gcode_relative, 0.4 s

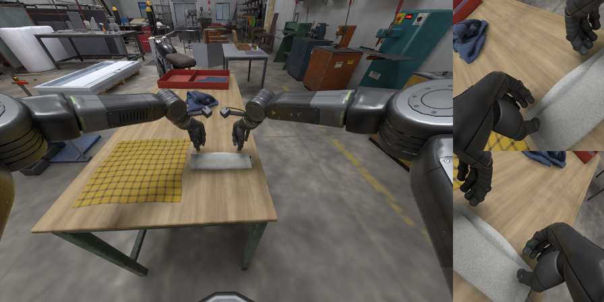R 645 -52 873, -16 7 -98, 96 22 -14, 25, tips 15 27 124, 21 67 126, 4 67 125, -13 68 122, -27 69 109. L 645 104 872, -16 -7 -98, -96 22 14, 25, tips 15 -27 124, 21 -67 125, 4 -67 125, -13 -68 122, -27 -69 109. Base. Camera 168 0 1270, 74 -1 -67, -1 -100 0

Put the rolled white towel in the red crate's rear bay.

T1 G91 G1 X-7.0 Y-0.3 Z-2.8 A0.0 B-1.1 C0.0 S56.6
T1 M100 (thumb) -0.1 -17.1 0.0
T1 M100 (index) 0.0 17.5 0.7
T1 M100 (middle) 0.0 18.3 0.0
T1 M100 (ring) 0.0 16.5 0.1
T1 M100 (little) -0.1 15.5 0.1
T2 G91 G1 X-6.2 Y-0.1 Z-3.0 A0.0 B-1.6 C0.0 S56.8
T2 M100 (thumb) -0.2 16.7 0.2
T2 M100 (index) 0.0 -18.2 0.0
T2 M100 (middle) 0.0 -16.9 -0.6
T2 M100 (ring) -0.7 -14.7 -0.1
T2 M100 (little) 0.3 -16.2 0.7
